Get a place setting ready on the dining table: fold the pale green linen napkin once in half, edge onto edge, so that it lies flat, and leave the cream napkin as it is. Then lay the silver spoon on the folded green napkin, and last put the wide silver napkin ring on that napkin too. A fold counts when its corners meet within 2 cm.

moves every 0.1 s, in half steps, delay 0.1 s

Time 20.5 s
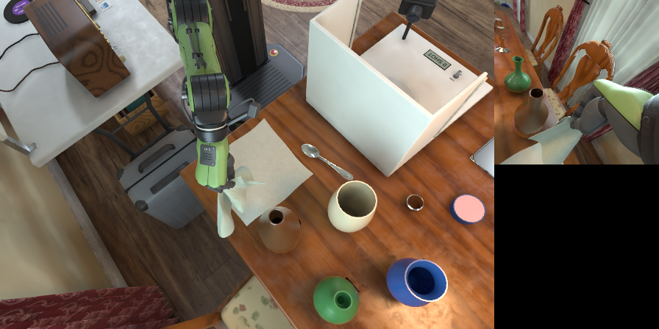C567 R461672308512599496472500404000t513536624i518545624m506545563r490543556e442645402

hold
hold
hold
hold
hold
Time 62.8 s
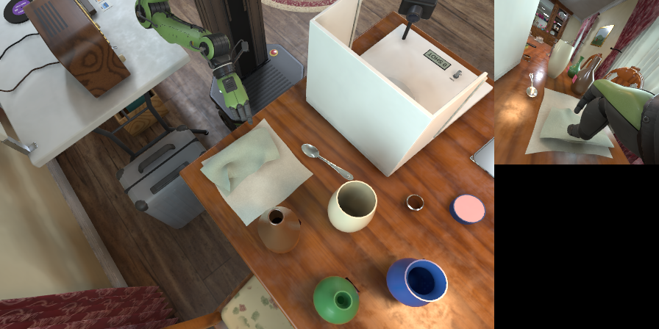C567 R465719375517594472524468408020t515522624i515571626m506544575r490540566e393689460

R477516441512524510500
R476514439512524510500
R476514439514524510500
R474516440514522510500
R474516440514522510500
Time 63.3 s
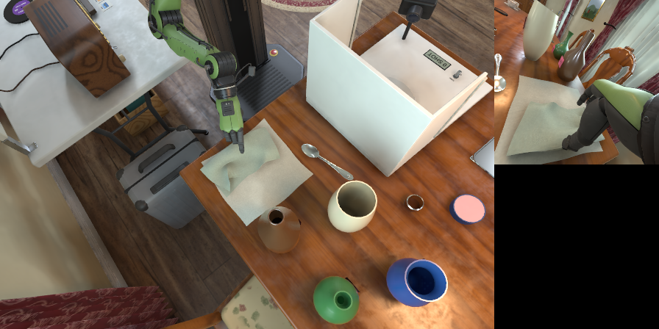C567 R458724360503598482506482402051t515502624i515591626m506544575r490540566e404690449

R474514440516524507500
R475516442516522507500
R476520448515518505500
R480526461511514502500
R487532476506508501500
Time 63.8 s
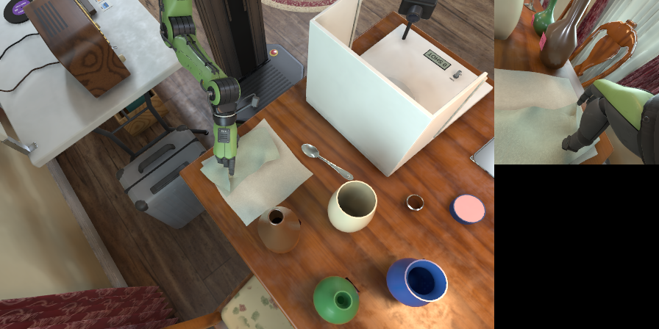C567 R452730345495600496487496401051t515501624i515592626m506544575r490540566e416687436

R492538489504502499500
R497538496502500498500
R498538500
R498534500502498498500
R498520500
